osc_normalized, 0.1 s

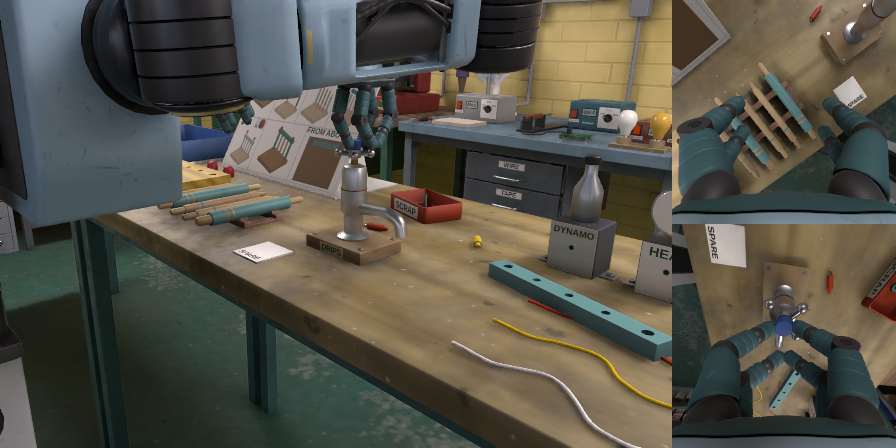R 448 -58 1037, 0 0 -100, 99 12 0, 13, tips 18 -14 131, 19 15 131, -19 7 128, -19 -6 128. L 403 209 1049, 32 -25 -91, -62 -79 0, 81, tips 18 48 131, 19 -48 131, -19 -48 131, -19 48 131. Base. Camera -170 -652 1174, 65 69 -30, 73 -68 1

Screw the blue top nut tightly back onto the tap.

[-0.023, 0.012, 0.000, 0.006, -0.001, -0.338, 1.00, 0.000, 0.000, 0.000, 0.000, 0.000, 0.000, 0.000, 0.000, 0.000, 0.000, 0.000, 0.000, 0.000, 0.000, 0.000, 0.000, 0.000, 0.000, -0.45, 0.000, 0.000, 0.000, 0.000, 0.000, 0.000, 0.000, 0.000, 0.000, 0.000, 0.000, 0.000, 0.000, 0.000, 0.000]
